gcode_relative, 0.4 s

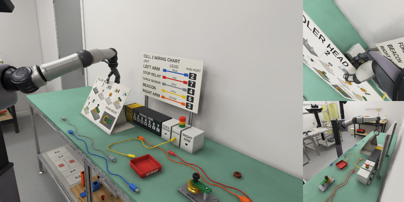R 518 -422 251, -38 34 -86, 64 -58 -51, 35, tips 13 16 104, 18 63 105, 3 63 105, -10 64 102. Base. Camera -777 -834 585, 94 9 -32, 11 -99 4

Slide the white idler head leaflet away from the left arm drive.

G91 G1 X0.0 Y0.0 Z0.0 A0.0 B0.0 C0.0 S22.3
M100 (thumb) 0.0 6.8 0.0
M100 (index) 0.0 -6.3 0.0
M100 (middle) 0.0 -8.0 0.1
M100 (ring) 0.0 -9.7 0.1
